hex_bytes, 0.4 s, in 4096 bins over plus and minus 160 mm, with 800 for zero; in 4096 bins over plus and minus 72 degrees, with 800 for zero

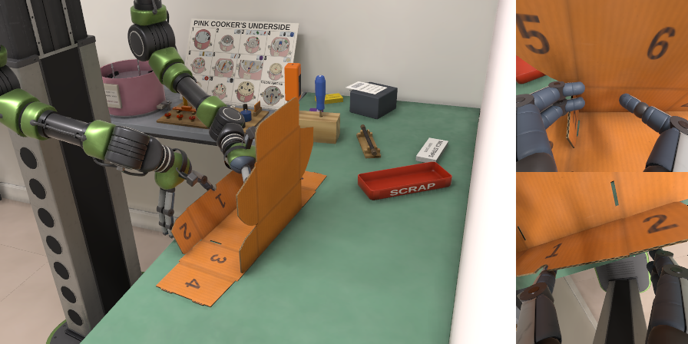R -188 651 1023, 23 97 10, -64 23 -74, 126, tips 0 -76 145, 12 74 147, -12 73 147. L 27 605 1049, 78 31 -54, -57 0 -82, 44, tips 0 31 129, 12 -30 131, -12 -30 131. Base. Camera 696, -2 48 88, 100 5 0

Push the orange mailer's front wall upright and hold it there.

8E07607E7800800800000800800800800800800800800800800800800800800800A50800800800800800800800800800800800800
